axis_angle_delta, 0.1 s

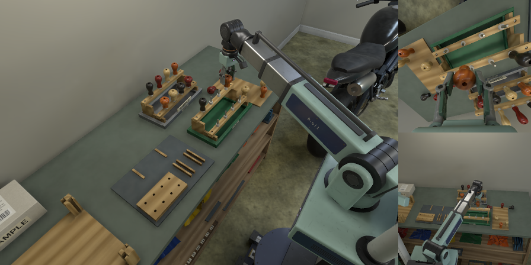R 652 -240 1075, 0 -1 -100, 34 94 -1, 44. Base. Camera 210 593 1732, 40 -55 -74, -81 -58 -1

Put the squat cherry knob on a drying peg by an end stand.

position: -2.5 7.2 0.5; rotation: 0.99 0.17 0.00 0.3; gripper: 3.5
base: 0.0 0.0 0.0
